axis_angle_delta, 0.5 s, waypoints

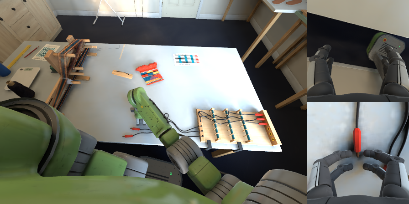R 385 160 739, 0 0 -100, -97 -25 0, 23, tips 18 -19 131, 18 20 131, -18 19 130, -18 -19 131. L 94 499 821, 0 0 -100, 37 -93 0, 126, tips 18 74 147, 18 -74 147, -18 -74 147, -18 74 147. Base. Camera 97 18 1472, 50 12 -86, 23 -97 0

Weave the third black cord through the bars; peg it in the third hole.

right position: 0.0 0.0 0.0; rotation: 0.64 0.29 0.71 0.6; gripper: 1.2; thumb: 0.0 0.5 0.0; index: 0.0 -0.6 -0.1; middle: 0.0 -0.5 0.0; ring: 0.0 0.5 0.0
